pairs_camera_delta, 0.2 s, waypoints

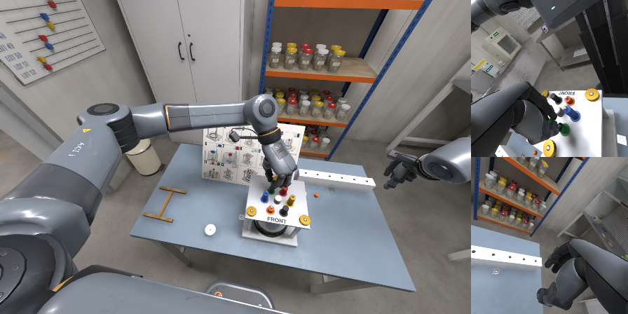R 505 74 541, 0 68 74, 64 -56 52, 41, tips 17 18 123, 26 75 125, 6 75 124, -13 40 66. L 118 77 510, 4 66 75, -57 -60 56, 6, tips 17 -32 124, 24 -54 125, 6 -55 125, -14 -43 56. Base. Head 10 48. Camera 671, 0 -67 -74

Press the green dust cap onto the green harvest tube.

R: position x=+0 y=+0 z=+0 grip=+1 thumb thumb_x=+0 thumb_y=+0 thumb_z=+0 index index_x=+0 index_y=+0 index_z=+0 middle middle_x=+0 middle_y=+0 middle_z=-1 ring ring_x=+0 ring_y=+0 ring_z=+0 | L: position x=+0 y=+9 z=+10 grip=-6 thumb thumb_x=+1 thumb_y=-15 thumb_z=-4 index index_x=+0 index_y=+6 index_z=-2 middle middle_x=+0 middle_y=+11 middle_z=-5 ring ring_x=+0 ring_y=+0 ring_z=+0
